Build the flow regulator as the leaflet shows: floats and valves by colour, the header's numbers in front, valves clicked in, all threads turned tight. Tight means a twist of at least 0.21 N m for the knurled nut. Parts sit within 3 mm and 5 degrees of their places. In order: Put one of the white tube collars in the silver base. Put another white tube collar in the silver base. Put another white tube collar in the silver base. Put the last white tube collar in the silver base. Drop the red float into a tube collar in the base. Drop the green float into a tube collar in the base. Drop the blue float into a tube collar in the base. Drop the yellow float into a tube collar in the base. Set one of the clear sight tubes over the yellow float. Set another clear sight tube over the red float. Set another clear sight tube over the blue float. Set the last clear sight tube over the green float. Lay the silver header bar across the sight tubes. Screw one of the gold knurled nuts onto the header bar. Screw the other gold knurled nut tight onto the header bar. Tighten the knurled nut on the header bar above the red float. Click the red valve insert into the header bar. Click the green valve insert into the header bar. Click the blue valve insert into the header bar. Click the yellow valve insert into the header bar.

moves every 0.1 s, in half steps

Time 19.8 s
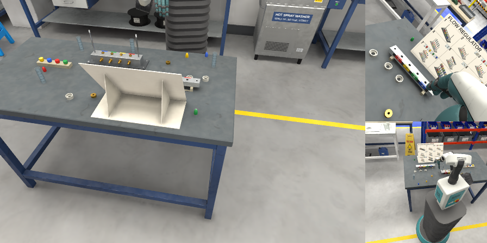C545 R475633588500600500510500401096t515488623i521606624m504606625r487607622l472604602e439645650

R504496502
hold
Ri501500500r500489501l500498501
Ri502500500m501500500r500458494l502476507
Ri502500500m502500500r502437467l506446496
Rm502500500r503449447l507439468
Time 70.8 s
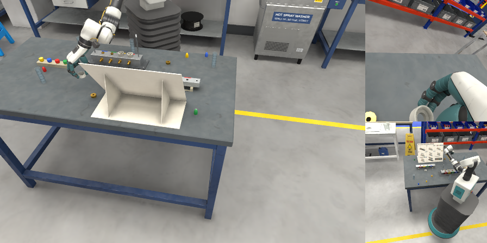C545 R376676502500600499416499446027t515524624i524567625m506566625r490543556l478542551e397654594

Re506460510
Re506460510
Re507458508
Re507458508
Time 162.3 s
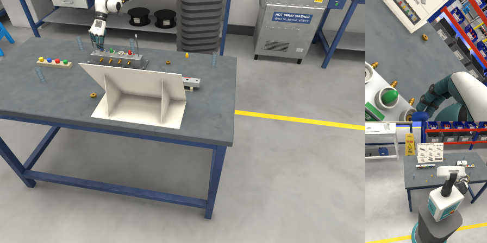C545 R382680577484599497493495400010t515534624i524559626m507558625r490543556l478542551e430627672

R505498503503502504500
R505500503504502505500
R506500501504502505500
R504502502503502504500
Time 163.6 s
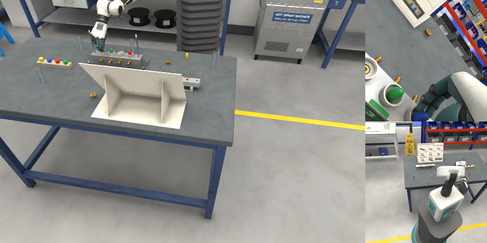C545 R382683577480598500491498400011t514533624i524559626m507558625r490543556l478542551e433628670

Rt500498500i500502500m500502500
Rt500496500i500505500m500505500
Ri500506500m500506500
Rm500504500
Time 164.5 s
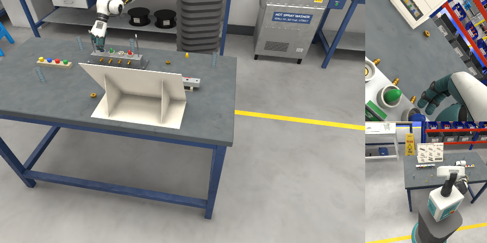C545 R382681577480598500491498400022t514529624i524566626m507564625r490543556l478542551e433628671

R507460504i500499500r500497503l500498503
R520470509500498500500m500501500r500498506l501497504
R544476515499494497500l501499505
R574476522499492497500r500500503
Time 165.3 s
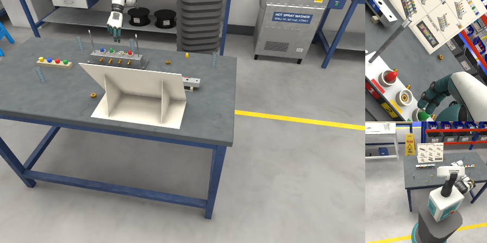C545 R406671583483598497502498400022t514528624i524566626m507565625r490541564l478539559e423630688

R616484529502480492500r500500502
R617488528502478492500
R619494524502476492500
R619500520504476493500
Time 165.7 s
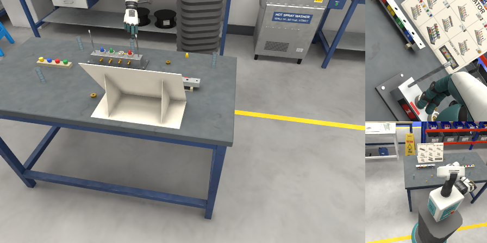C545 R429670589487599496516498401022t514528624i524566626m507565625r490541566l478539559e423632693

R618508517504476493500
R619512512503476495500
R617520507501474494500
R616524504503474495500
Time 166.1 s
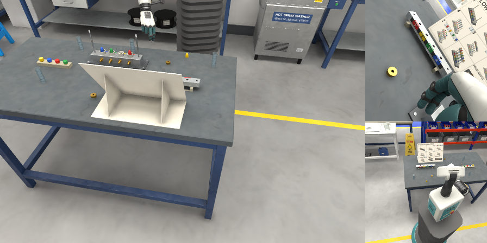C545 R455673591493600496534499406022t514528624i524565626m507565625r490541566l478539559e436644692

R617530502504474493500
R616532500503476495500
R613536498503476495500
R613536498503476495500
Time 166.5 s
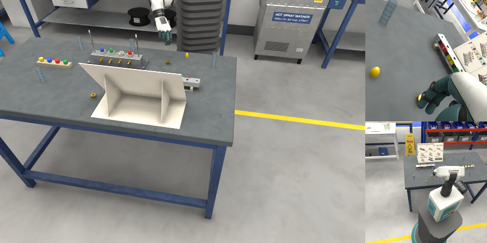C545 R477680591497600497549499413022t514528624i524565626m507565625r490541566l478539559e457656688

R613536498503476495500
R610538499504478497500
R607538497504480497500
R593534496501484498500
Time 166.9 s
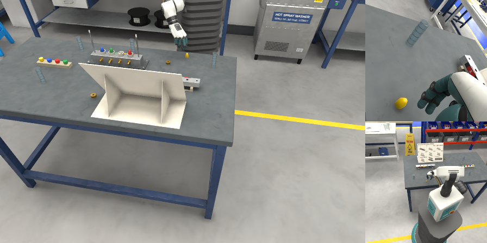C545 R496687590499600500560500420022t514528624i524565626m507565625r490541566l478539559e479659685

R569526499501488498500
R541514500
R518504501
hold
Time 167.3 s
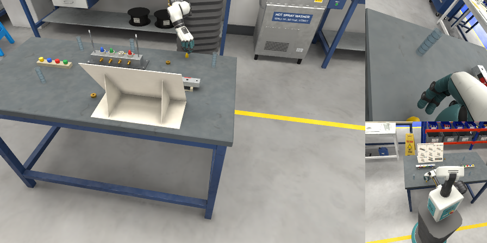C545 R506691590500600500565500424022t514528624i524565626m507565625r490541566l478539559e488659684

R501498503
hold
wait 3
R499498502
hold
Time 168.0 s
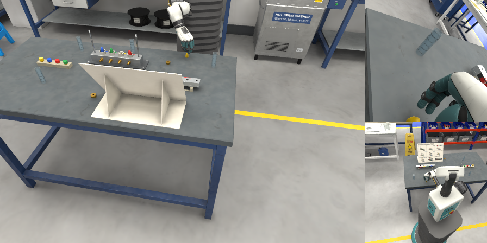C545 R506692590500600500565500424022t514528624i524565626m507565625r490541566l478539559e487659684

hold
R502496501
hold
R502498501
R502510501
R502520501
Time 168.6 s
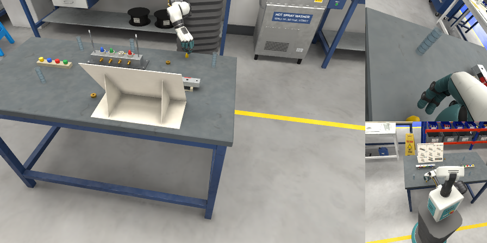C545 R506692589500600500565500424022t514528624i524565626m507565625r490541566l478539559e487659684

R502526501
R502524501
R501520503
R501510503
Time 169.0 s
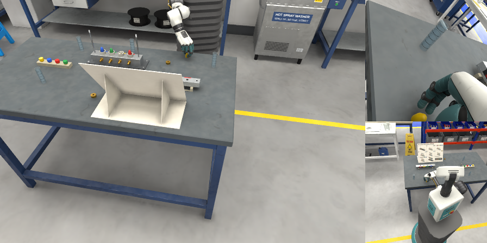C545 R506697589500600500565500424022t514528624i524565626m507565625r490541566l478539559e487660685

R502502501
hold
hold
Rt501505500i500494500m500496500
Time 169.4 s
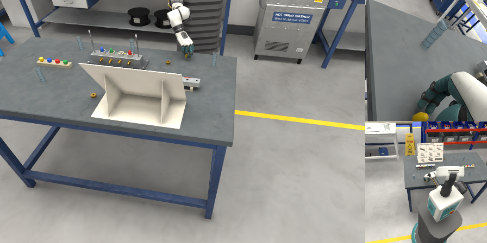C545 R506698589500600500565500424022t514529624i524565626m507565625r490541566l478539559e487660685

hold
Rt500505500i499493499m500495500
Rt500505500i499493499m500495500
Rt500500499i499498499m500495500
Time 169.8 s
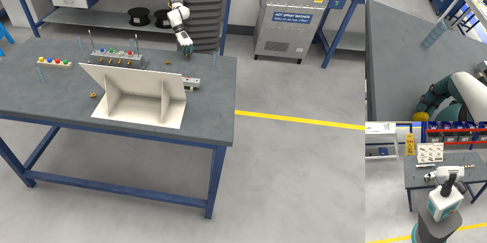C545 R506698589500600500565500424013t515532625i524559626m507560625r490541566l478539559e487660685

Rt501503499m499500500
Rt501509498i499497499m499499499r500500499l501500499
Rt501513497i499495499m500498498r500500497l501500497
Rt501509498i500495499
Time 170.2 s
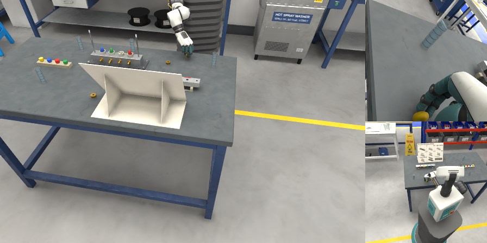C545 R506698589500600500565500424011t515534625i524560626m506560625r490541564l479539558e487660685

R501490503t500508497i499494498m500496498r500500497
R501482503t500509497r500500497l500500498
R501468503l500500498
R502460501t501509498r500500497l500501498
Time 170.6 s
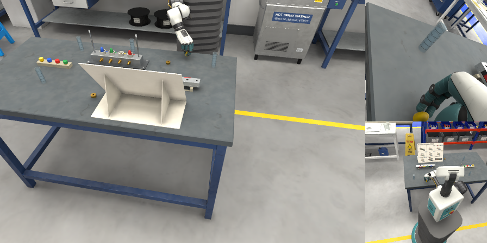C545 R506696590500600500565500424011t514533624i524559626m506559625r490540561l479540555e487660684

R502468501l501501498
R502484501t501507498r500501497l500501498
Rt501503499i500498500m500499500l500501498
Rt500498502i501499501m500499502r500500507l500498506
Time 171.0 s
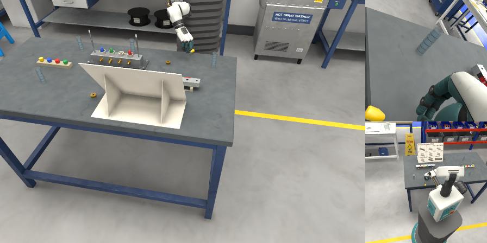C545 R506692589500600500565500424000t516542622i523554624m506556624r490541558l479541553e487659684

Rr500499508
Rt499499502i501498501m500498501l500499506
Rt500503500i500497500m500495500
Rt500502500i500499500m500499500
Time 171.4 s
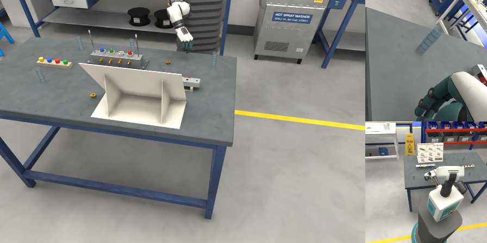C545 R506692589500600500565500424000t515541624i524552625m506554625r490540566l479539560e487659684

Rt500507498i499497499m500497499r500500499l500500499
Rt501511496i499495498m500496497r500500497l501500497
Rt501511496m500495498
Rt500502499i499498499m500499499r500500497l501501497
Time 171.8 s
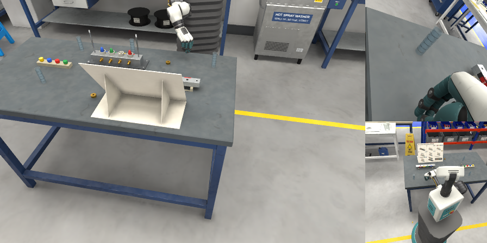C545 R506692589500600500565500424000t515544623i524551625m506552625r490540563l479539557e487659684

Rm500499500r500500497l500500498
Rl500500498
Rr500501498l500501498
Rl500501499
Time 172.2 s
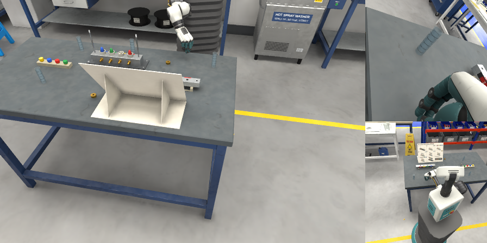C545 R506692589500600500565500424000t515543624i523552625m506552625r491541560l479540554e487659684

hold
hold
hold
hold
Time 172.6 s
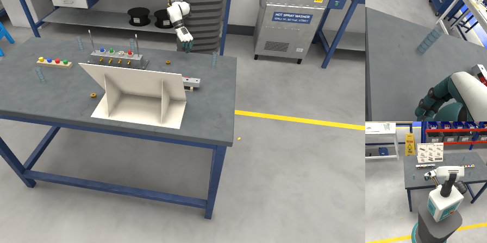C545 R506692589500600500565500424000t515543624i523552625m506552625r491541560l479540554e487659684

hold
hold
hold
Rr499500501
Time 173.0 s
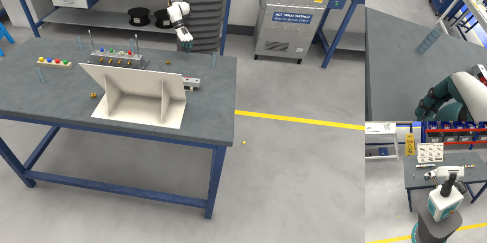C545 R506692589500600500565500424000t515543624i523552625m506552625r491541560l479540554e487659684

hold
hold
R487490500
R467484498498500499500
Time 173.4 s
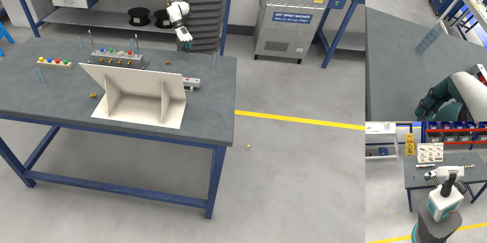C545 R504691589500600500565500424000t515543624i523552625m506552625r490541561l479540554e487659683

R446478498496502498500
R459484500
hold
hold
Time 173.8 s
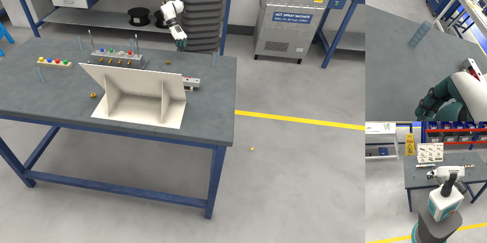C545 R497689589501600499564498423000t515543624i523552625m506552625r490541561l479540554e478659684

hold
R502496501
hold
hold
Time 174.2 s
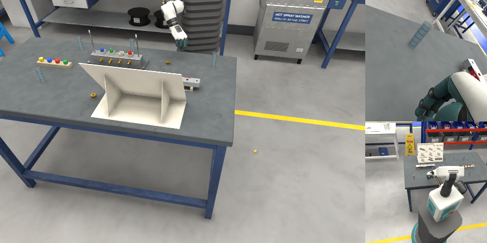C545 R497689589501600499564498423000t515543624i523552625m506552625r490541561l479540554e478659683

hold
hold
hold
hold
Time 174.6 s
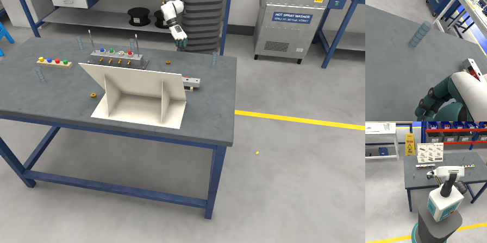C545 R497689589501600499564498423000t515543624i523552625m506552625r490541561l479540554e478659683

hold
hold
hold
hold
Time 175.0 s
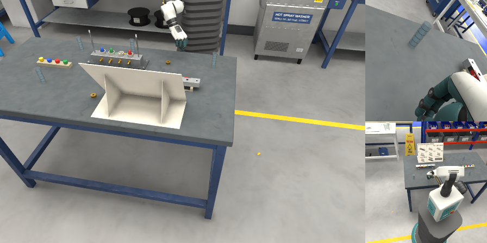C545 R497689589501600499564498423000t515543624i523552625m506552625r490541561l479540554e478659683

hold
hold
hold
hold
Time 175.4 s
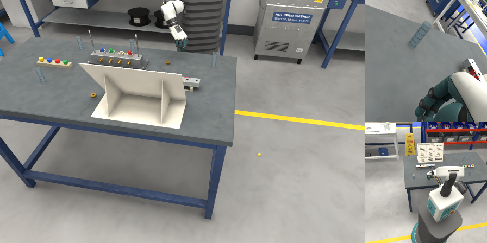C545 R497689589501600499564498423000t515543624i523552625m506552625r490541561l479540554e478659683

hold
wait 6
R502478505500494500500t501502500i500499500m500500499l500500501
R503454511500488500500t500495501i501505501m500506501r500500502l500500502
R504428523500478500500t500486501i501514501m500514501r500501503l501498503
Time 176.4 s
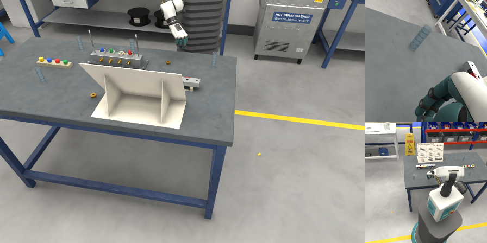C545 R497686589501600499567498425000t515542624i524553625m506553625r490541561l478540555e477658683

R505418537500470500500t500482500i501515500m500516500r500501503l501499504
R506424556502466501500i500513500m500511500r500500502l501499503
R509438571502462501500r500500502l500500502
R512462582502462501500r500499501
